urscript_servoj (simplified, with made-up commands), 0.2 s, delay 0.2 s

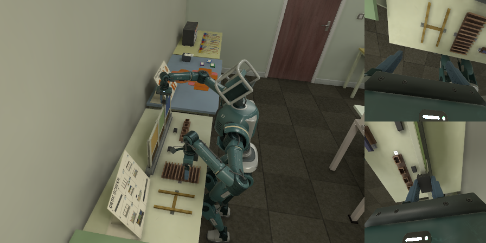R joints 104 41 -97 73 -81 95 -58, 557 -277 309, 0 0 -100, 100 0 0, 28. L joints 107 98 -77 125 106 -115 30, 269 420 353, 0 0 -100, 0 -100 0, 110. Torso joints 375. Base. Camera 192 1373 1342, 11 -81 -58, -98 -17 5
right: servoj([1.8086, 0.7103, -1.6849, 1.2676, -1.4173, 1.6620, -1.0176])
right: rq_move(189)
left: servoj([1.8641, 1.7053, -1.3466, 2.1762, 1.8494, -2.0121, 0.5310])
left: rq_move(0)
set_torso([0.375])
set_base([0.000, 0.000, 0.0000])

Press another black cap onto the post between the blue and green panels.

right: servoj([1.7918, 0.7170, -1.6887, 1.2783, -1.4256, 1.6438, -1.0145])
right: rq_move(255)
